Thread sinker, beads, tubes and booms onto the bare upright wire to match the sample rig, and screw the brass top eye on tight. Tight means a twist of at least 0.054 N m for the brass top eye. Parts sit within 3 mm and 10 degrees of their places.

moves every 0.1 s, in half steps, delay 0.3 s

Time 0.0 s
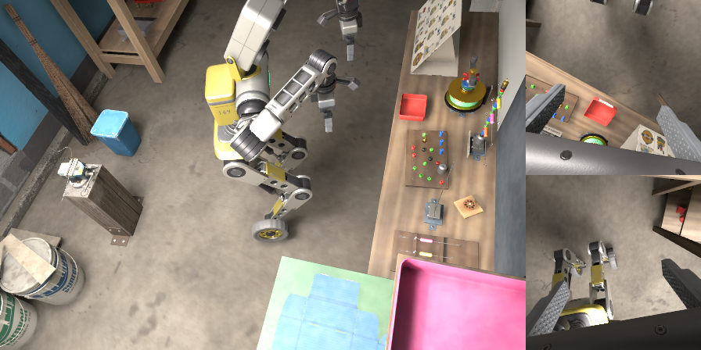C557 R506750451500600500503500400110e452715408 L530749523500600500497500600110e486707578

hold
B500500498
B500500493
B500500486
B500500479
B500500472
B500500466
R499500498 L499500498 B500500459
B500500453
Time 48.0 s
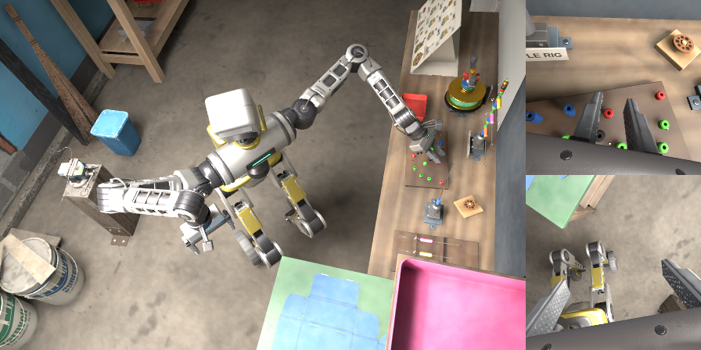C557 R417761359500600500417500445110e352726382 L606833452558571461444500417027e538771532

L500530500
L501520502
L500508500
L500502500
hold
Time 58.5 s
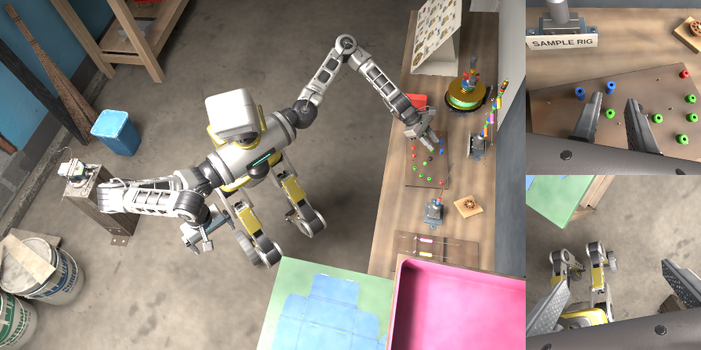C557 R417761359500600500417500445110e352726382 L604834468556571458440500420025e528764539

L500520500
hold
hold
hold
L501500502499500498496
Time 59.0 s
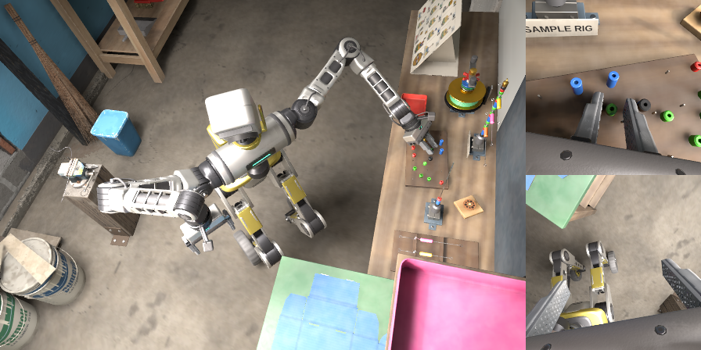C557 R417761359500600500417500445110e352726382 L604841468557571458440500420025e531767538

hold
L500500500498500501496
hold
L500500500500500500496
hold
L500500500500500500496
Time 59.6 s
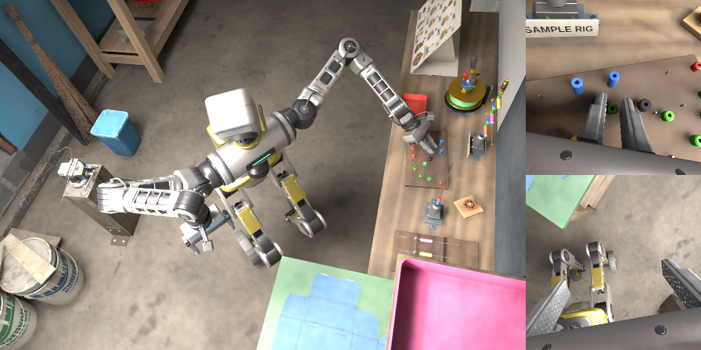C557 R417761359500600500417500445110e352726382 L604841468557570458440500420017e530767538

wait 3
L500502500500500500497
hold
hold
L500486500
L499468498
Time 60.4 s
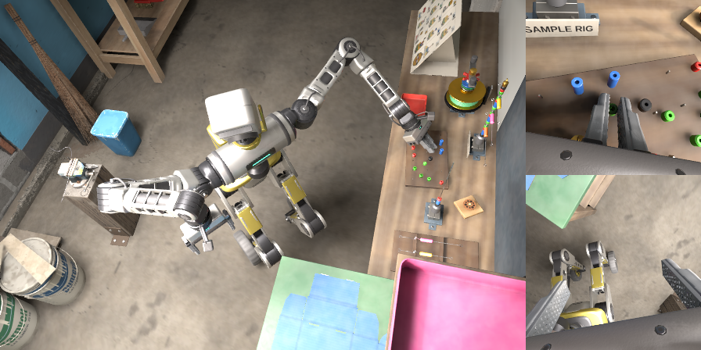C557 R417761359500600500417500445110e352726382 L604841468557570458440500420012e530767538

L501452489495498491500
L501442477488496483500
L502432455484494478500
L502422436481492475500
L498418425481494475500
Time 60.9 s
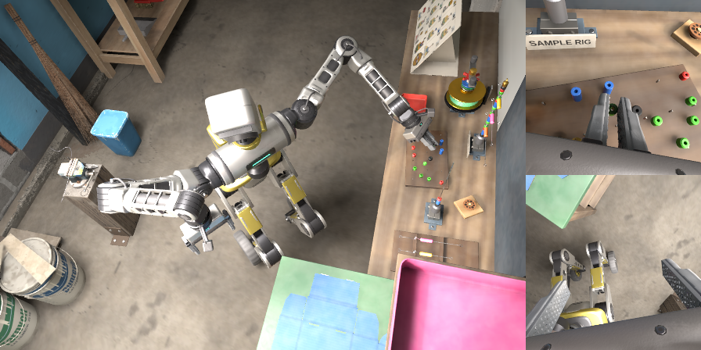C557 R417761359500600500417500445110e352726382 L604832465562565456442500419012e527767540

L492416425484494476500
L487416429487496479500
L482416432490496482500
L477416436491498486500
L472414440492500490500
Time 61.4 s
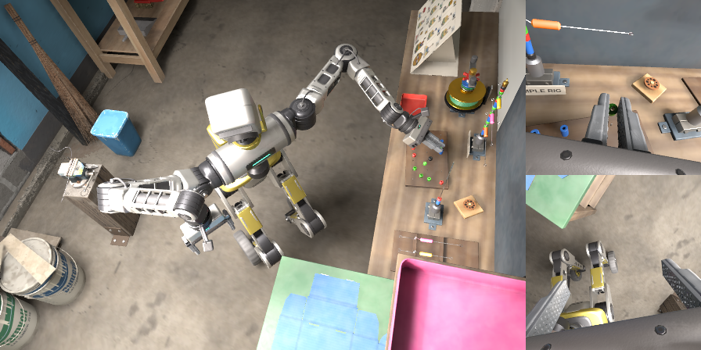C557 R417761359500600500417500445110e352726382 L603810447576543451446500416012e530777539

L466412448496500493500
L463410453
L461412458503502503500
L461412460504504507500
L463412459508504512500
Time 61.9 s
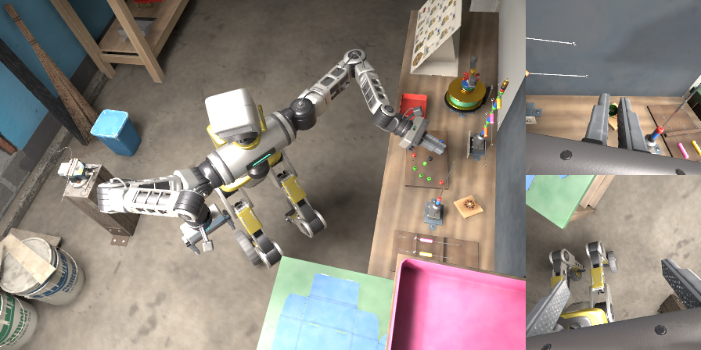C557 R417761359499600500417500445110e352726382 L595786432580534450447500415011e540778530

L468414456512504517500
L477420449514504523500
L489430442517504526500e546452386
L509448432520504527500e533444384
L526464426520502527500
